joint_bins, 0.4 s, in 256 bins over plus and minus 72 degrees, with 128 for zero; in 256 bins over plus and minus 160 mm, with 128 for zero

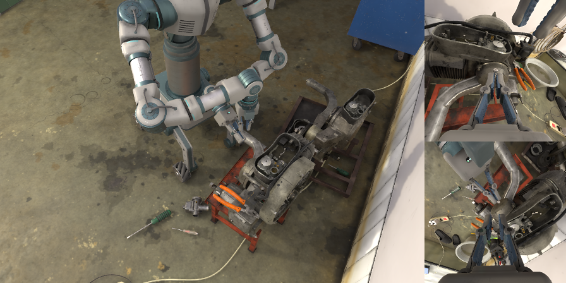R joints 88 25 -75 106 -110 100 -76, 503 -53 628, 1 0 -100, 47 88 1, 14. L joints 59 12 -99 103 -34 -95 114, 484 -45 522, 94 -1 -34, 9 -96 27, 3. Torso joints 101. Base. Camera 1030 -596 1575, -47 35 -81, 60 80 0

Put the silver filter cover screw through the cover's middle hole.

128 128 128 128 128 128 128 37 142 137 113 136 119 141 114 0 128 128 128 128
